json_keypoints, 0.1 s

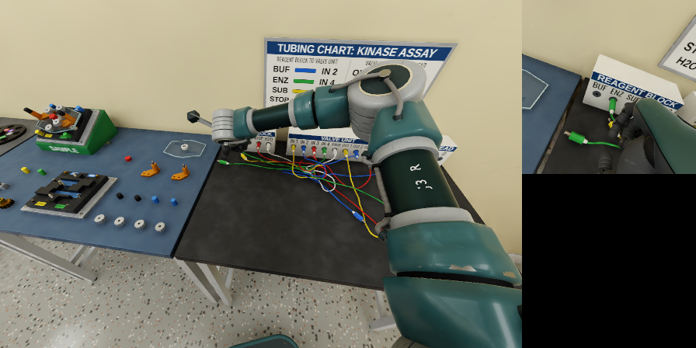R 669 -12 86, 13 23 -97, 87 -50 0, 10, tips 18 29 106, 18 65 108, 6 43 74, -10 40 66, -22 39 59. Base. Head -12 46. Camera 134 -18 530, 68 -14 -72, -20 -98 0
{"arm": {"points": [654.0, -39.5, 201.5, 656.2, -4.9, 85.6, 682.1, -19.7, 85.6], "thumb": [17.8, 29.1, 106.1], "index": [17.8, 64.6, 107.7], "middle": [6.2, 43.2, 74.2], "ring": [-10.0, 40.5, 66.1], "little": [-21.6, 38.7, 59.5]}, "base": [0.0, 0.0, 0.000], "head": [-0.202, 0.804]}

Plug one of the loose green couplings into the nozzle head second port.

{"arm": {"points": [629.7, -71.2, 209.7, 641.1, -37.7, 94.0, 662.4, -59.4, 93.8], "thumb": [17.8, 28.9, 106.5], "index": [17.8, 64.5, 107.7], "middle": [6.2, 43.4, 73.7], "ring": [-10.0, 40.6, 65.9], "little": [-21.2, 38.8, 58.8]}, "base": [0.1, 0.1, 0.000]}
